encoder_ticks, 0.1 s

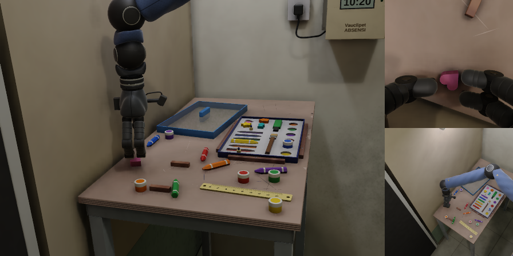R joints 83 30 -111 68 -64 2 21, 914 -280 35, 2 0 -100, -32 95 -1, 28, tips 0 -26 159, 15 24 160, -15 24 160. Torso joints 893. Base. Camera 464 623 437, 29 -90 -32, -96 -29 -5
2997,2387,781,2821,1322,2074,2292,28,0,-26,159,15,24,160,-15,24,160,893,0,0,2048

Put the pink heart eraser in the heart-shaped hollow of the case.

2996,2383,778,2817,1329,2072,2274,28,0,-26,159,15,24,160,-15,24,160,893,0,0,2048
